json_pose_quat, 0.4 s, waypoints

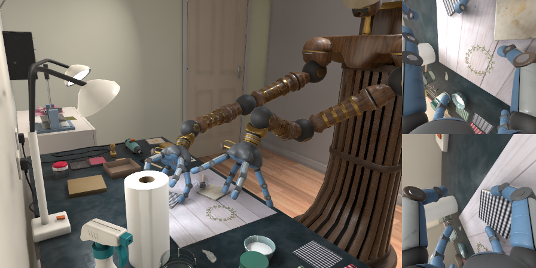R 1062 26 67, 62 53 -58, -77 27 -58, 137, tips 0 -78 179, 79 0 179, 0 78 179, -78 0 179. L 877 186 87, 52 16 -84, -35 -85 -38, 172, tips 0 96 179, 142 0 161, 0 -96 179, -146 0 157. Camera 1395 973 568, -44 -85 -28, -89 45 2
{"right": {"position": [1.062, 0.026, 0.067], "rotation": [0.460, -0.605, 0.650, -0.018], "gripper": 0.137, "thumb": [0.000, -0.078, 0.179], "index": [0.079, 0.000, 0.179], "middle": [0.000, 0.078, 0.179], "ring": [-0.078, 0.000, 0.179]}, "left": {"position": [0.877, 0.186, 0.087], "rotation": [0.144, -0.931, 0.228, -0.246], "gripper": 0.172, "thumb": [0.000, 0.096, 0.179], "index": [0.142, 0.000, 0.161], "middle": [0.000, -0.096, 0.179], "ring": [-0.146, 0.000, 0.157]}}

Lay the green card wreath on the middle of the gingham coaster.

{"right": {"position": [1.062, 0.026, 0.066], "rotation": [0.461, -0.605, 0.650, -0.018], "gripper": 0.123, "index": [0.075, 0.006, 0.179], "middle": [0.005, 0.074, 0.179], "ring": [-0.079, 0.000, 0.178]}, "left": {"position": [0.879, 0.192, 0.084], "rotation": [0.119, -0.952, 0.187, -0.209], "gripper": 0.145, "thumb": [0.000, 0.085, 0.179], "index": [0.146, 0.000, 0.158], "middle": [0.000, -0.076, 0.179]}}
